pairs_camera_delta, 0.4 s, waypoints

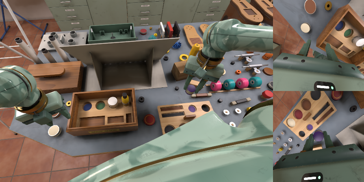R 215 -12 512, -8 65 75, -92 -34 20, 33. L -274 98 461, 0 52 85, 90 -37 23, 51. Base. Head -25 60. Camera 570, 0 -51 -86

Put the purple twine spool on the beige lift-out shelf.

R: position x=+36 y=+62 z=+34 rotation rx=+0.0 ry=+0.1 rz=+0.3 grip=-6 | L: position x=+0 y=+0 z=+1 | base forward=+0 left=+0 turn_left=+0.0
